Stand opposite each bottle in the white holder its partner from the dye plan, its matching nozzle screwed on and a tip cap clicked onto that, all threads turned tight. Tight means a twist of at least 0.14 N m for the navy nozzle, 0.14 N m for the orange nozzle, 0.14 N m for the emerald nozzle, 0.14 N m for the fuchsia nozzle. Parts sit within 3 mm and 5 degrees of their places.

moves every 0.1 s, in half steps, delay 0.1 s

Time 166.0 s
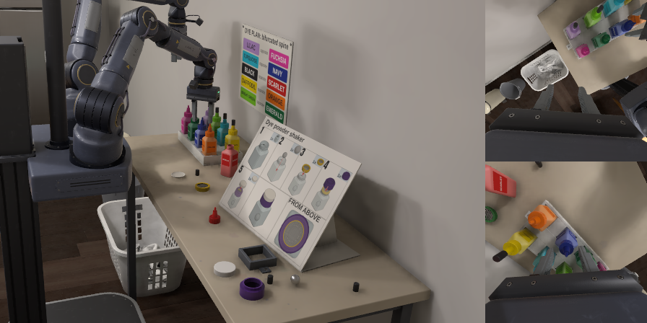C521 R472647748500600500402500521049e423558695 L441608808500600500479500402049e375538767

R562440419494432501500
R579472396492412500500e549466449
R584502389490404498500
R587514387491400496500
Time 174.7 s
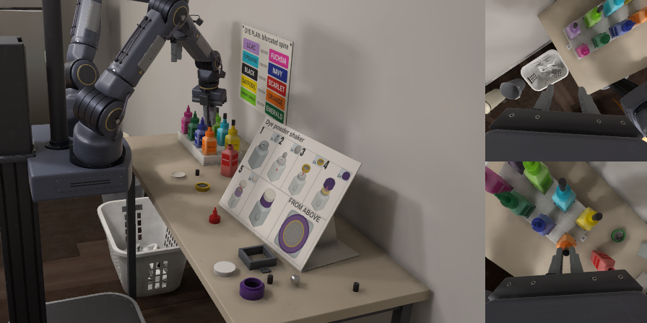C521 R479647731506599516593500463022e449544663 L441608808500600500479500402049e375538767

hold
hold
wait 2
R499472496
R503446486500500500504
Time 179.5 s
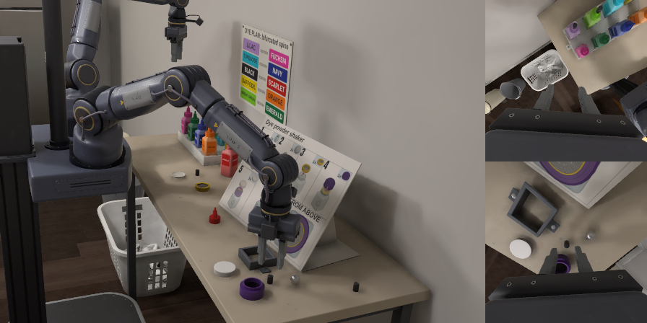C521 R525671540500600500593500462034e469578584 L441608808500600500479500402049e375538767

hold
R500520498
R500540498
R500550498
R498540500500502500500
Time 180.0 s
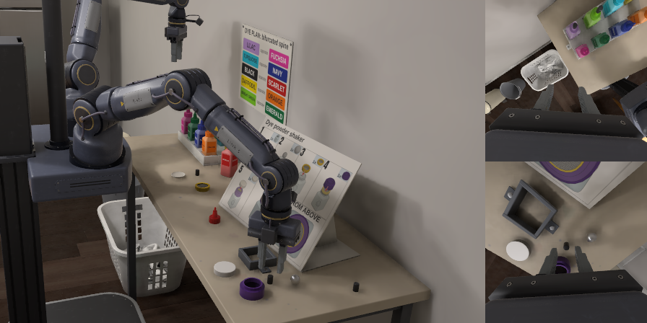C521 R526678540500600500593500463034e471583583 L441608808500600500479500402049e375538767

R498524500
R498506500500500500500
hold
R498498502500500500466
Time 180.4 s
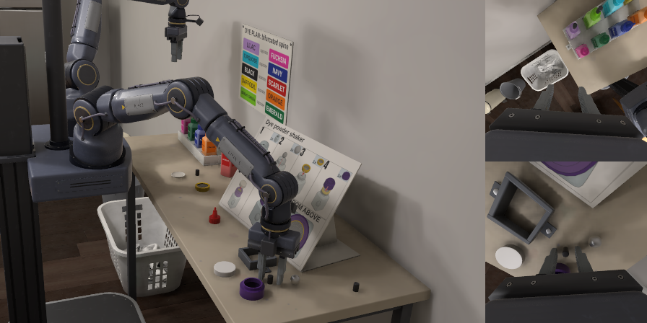C521 R525681540500600500592500462034e471585583 L441608808500600500479500402049e375538767

hold
hold
hold
hold
hold
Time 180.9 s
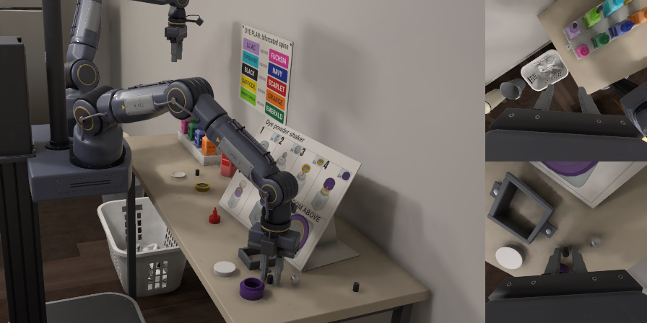C521 R526681540500600500592500462013e472585583 L441608808500600500479500402049e375538767

hold
hold
R498470500
R498436500
R498398500
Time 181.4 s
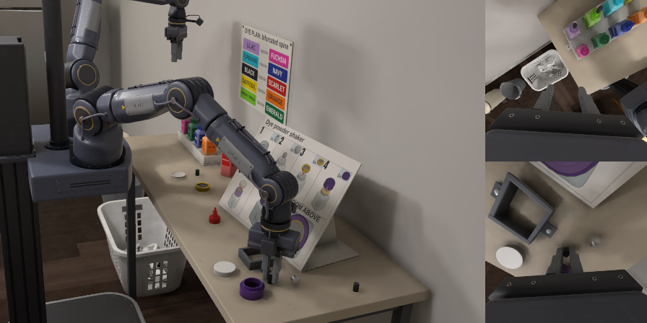C521 R526676540500600500592500462012e471582583 L441608808500600500479500402049e375538767

R495380505
R490376527500502500500
R485392554500504500500
R475422589500506500500
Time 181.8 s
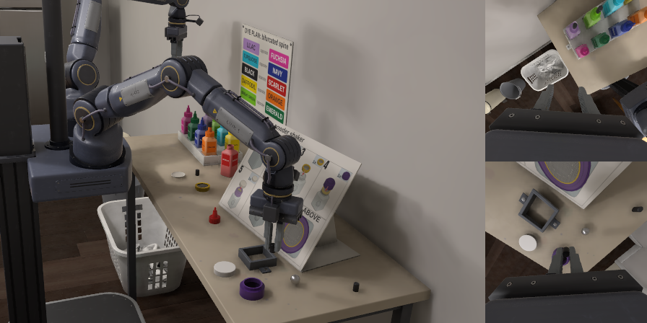C521 R525655543500600500592500461012e465566588 L441608807500600500479500402049e375538767

R468456616500508502500
R463478629502508502500
R465482630502508500500
R463482629500510500500e460442553
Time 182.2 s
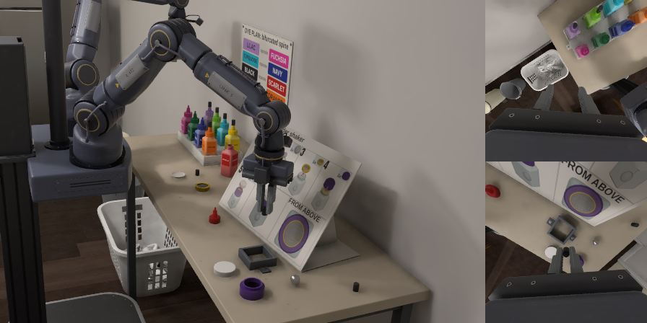C521 R518645570500600500590500455012e456549600 L441608808500600500479500402049e375538767

R463482629500510500500
R464484632502510500500
R465484628502508500500
R465484630500508500500
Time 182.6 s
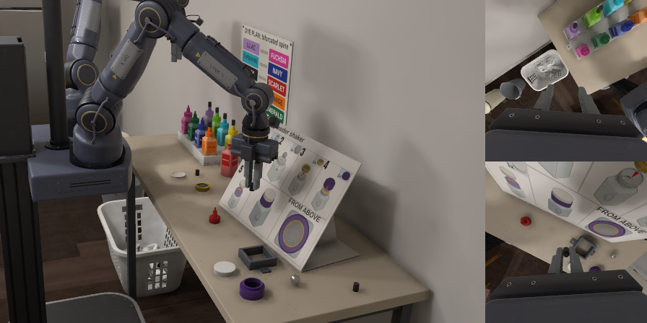C521 R511642597501600500586499449012e447539608 L441608808500600500479500402049e375538767

R465482632500510500500
R465482628502510502500
R465482630502510502500
R465484628500510500500
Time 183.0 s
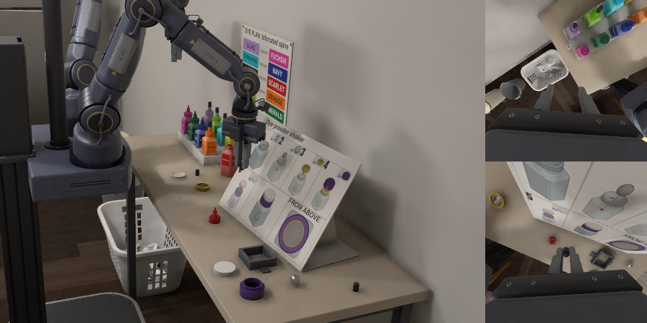C521 R505639621500600500583500444012e441535614 L441608808500600500479500402049e375538767

R465484630500510500500
R464484632502510500500
R465486630502510500500
R463488629502510500500
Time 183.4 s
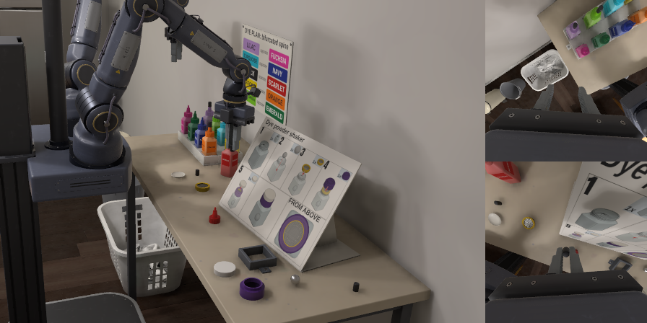C521 R498636648500600500579500439012e440533620 L441608808500600500479500402049e375538767

R463492631500508500500
R465496632500508500500
R467498628502510500500
R465496630502510500500
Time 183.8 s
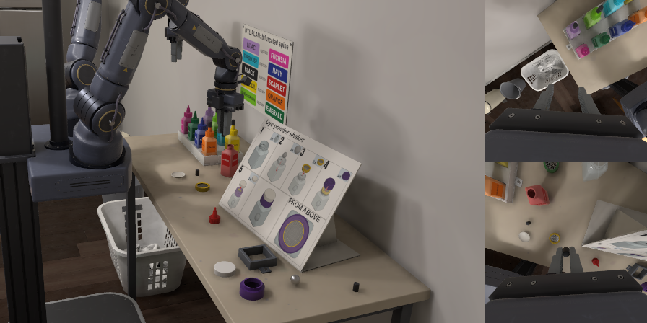C521 R490635675500600499575499434012e443534633 L441608808500600500479500402049e375538767

R465496628500510500500e505510583
R465496628500510500500
R465498628502510500500
R465498630502508498500
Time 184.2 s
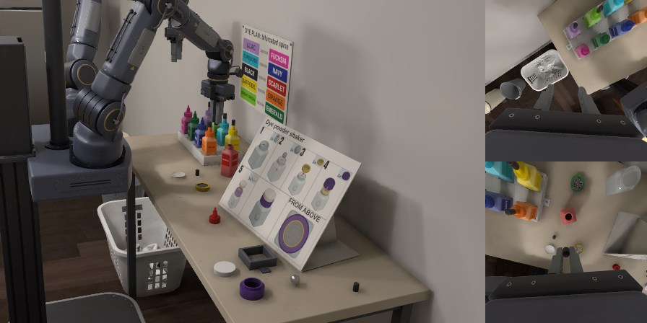C521 R483634706500600499569500428012e444537650 L441608808500600500479500402049e375538767

R465498630502508498500
R463496629502510500500
R466496626502510500500
R467498622500508500500
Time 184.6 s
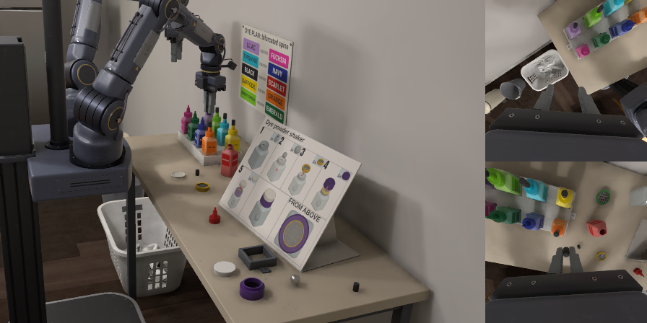C521 R475634733500600500564500423012e443544669 L441608808500600500479500402049e375538767

R469502608500508498500
R478518575
R490530537
R498524510
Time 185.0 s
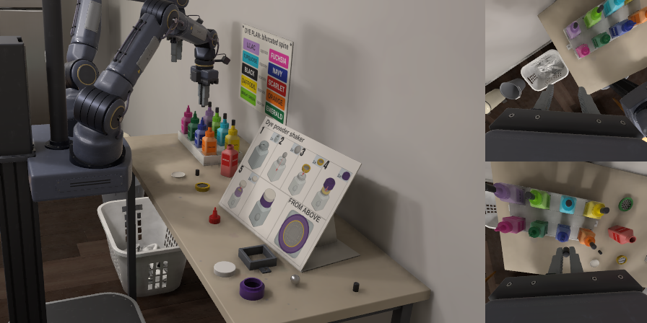C521 R471637750500600499561499421012e441553682 L441608808500600500479500402049e375538767

R500508500502500500500
hold
hold
hold
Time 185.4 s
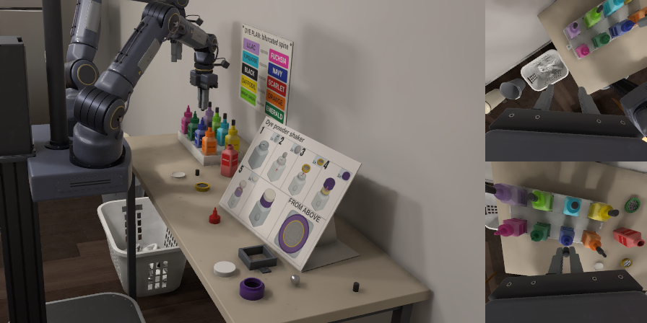C521 R471639751500600500561500421012e441553683 L441608808500600500479500402049e375538767

hold
R499498496
R499498494
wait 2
R499500496
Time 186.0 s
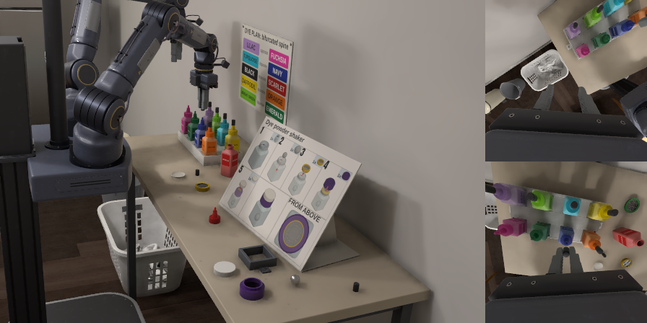C521 R471639750500600500561500421012e441553682 L441608808500600500479500402049e375538767

hold
R499504496
R498516498
R498524498
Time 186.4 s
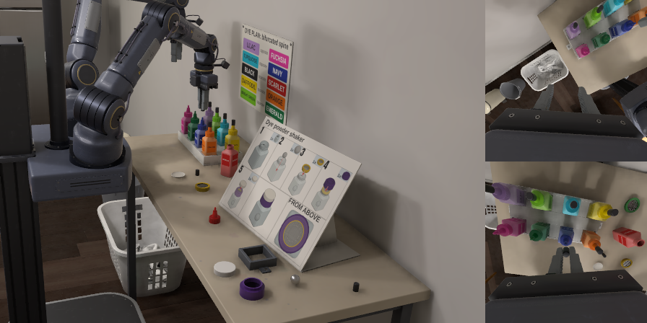C521 R471641750500600500561500421012e441553683 L441608808500600500479500402049e375538767

R498524498
R499520496
R499516496
R500512498
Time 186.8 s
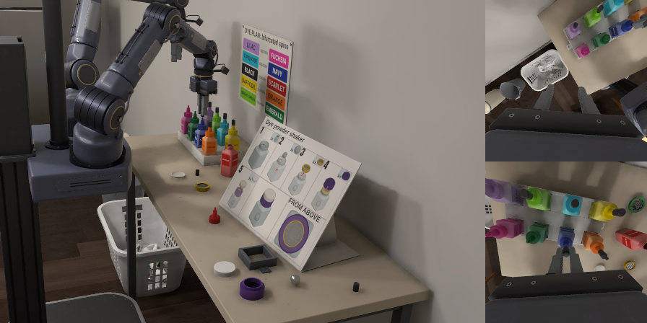C521 R471645750500600500561500421012e442555684 L441608808500600500479500402049e375538767

hold
R498502498
hold
hold
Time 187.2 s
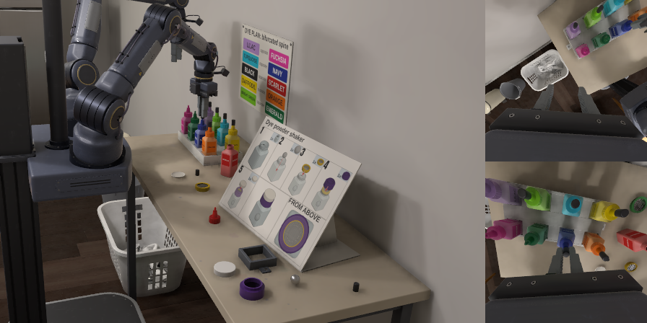C521 R471646750500600500561500421012e442555684 L441608808500600500479500402049e375538767

R498504498
R498510498
R499516496
R501516496
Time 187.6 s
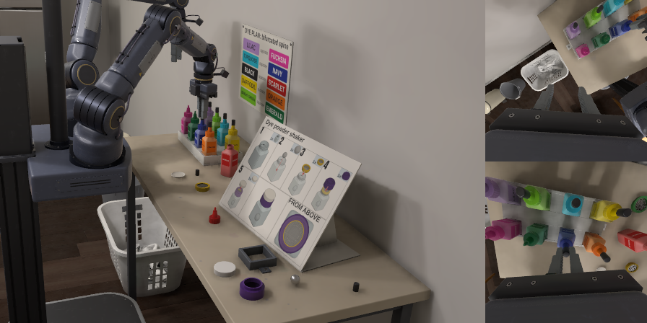C521 R471647750500600500561500421012e442556685 L441608808500600500479500402049e375538767

R499522496
R499528496
hold
hold
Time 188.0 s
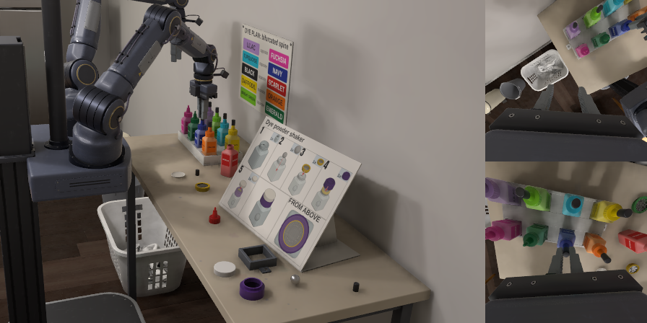C521 R471648750501600501561500421012e443556685 L440608808500600500479500402049e375538767

R499516496
R499506496
R499498496
R499492496
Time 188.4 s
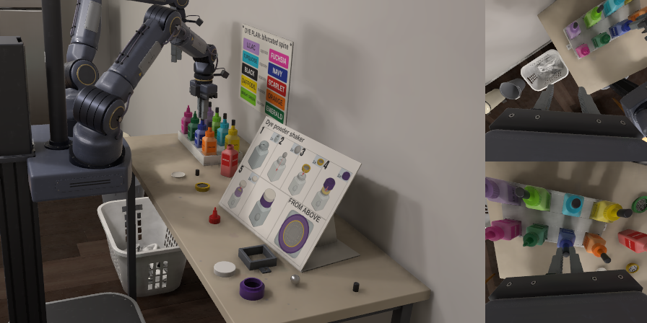C521 R471648750500600500561500421012e443556685 L441608808500600500479500402049e375538767

R499490496
hold
hold
hold
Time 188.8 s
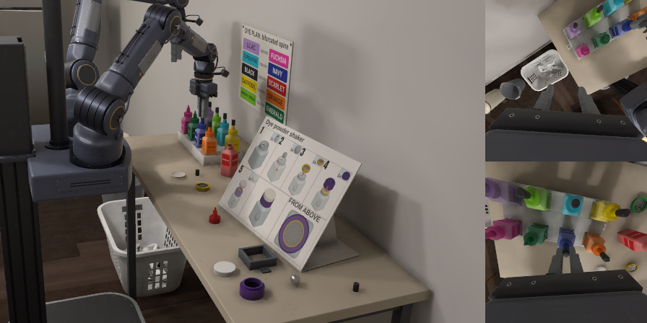C521 R471647750500600500561500421012e442555684 L441608808500600500479500402049e375538767

R498502498
R498508498500500500518
hold
hold
hold
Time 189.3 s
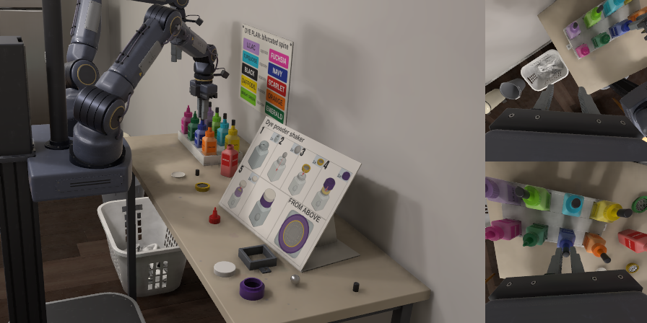C521 R471648750500600500562500421029e443556685 L441608808500600500479500402049e375538767

hold
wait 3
R498472498 L506508471500500500485
R502446490 L514520442
R515434458 L523530409500498500500
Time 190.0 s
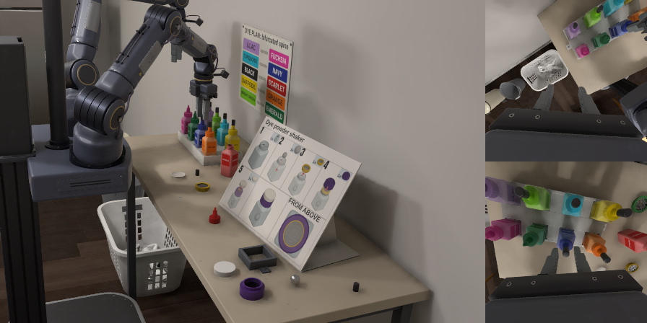C521 R471643750500600500562500421030e442554683 L442610803500600500479500402043e375537766

R529440418 L529538390
R539452390 L534544376500496500500
R541464382 L532546376e519500498
R543470380 L532546376500496500500e527504499
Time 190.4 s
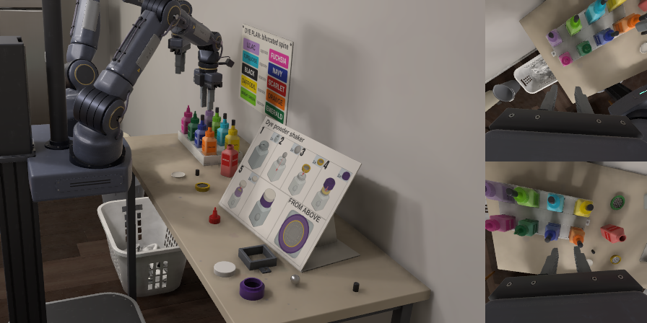C521 R477633733500600500561500421030e443543667 L448618782500600500481500402034e376536763

R544470378 L532546376
R544472376 L535546372500498500500
R544472378 L534546376500498500500
R544470376 L534548374500496500500
